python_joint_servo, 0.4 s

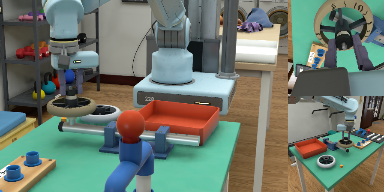R joints -6 55 -37 63 6 84 91, 699 -116 914, 0 -1 -100, -61 79 0, 28. Torso joints 462. Camera 1704 361 1198, -93 -26 -26, -27 96 1
arm.servo_j([-0.111, 0.957, -0.638, 1.107, 0.112, 1.462, 1.580])
arm.gripper.move(0.028)
torso.move(0.462)

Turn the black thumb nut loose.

arm.servo_j([-0.017, 0.920, -0.383, 1.082, -0.085, 1.418, 0.785])
arm.gripper.move(0.001)
